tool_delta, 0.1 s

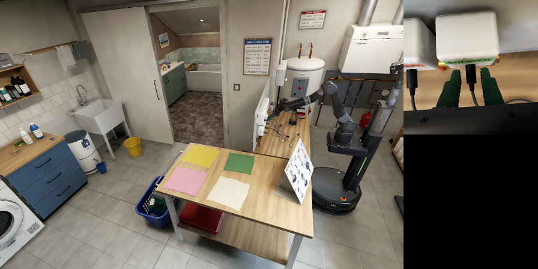R 597 1072 1776, -51 84 21, 38 0 92, 27. Base. Camera 1252, -5 56 83, 100 9 0

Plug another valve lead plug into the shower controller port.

R497500478505500493500 B500500500
